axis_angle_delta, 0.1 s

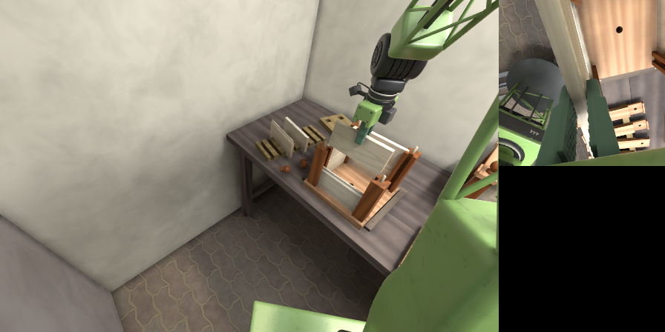R 585 -22 294, 0 1 -100, 75 -66 -1, 12. Base. Camera 21 208 723, 69 12 -71, 17 -99 0

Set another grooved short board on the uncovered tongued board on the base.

position: -0.1 0.0 -0.8; rotation: -0.71 -0.69 -0.13 0.1; gripper: 0.0
base: 0.0 0.0 0.0
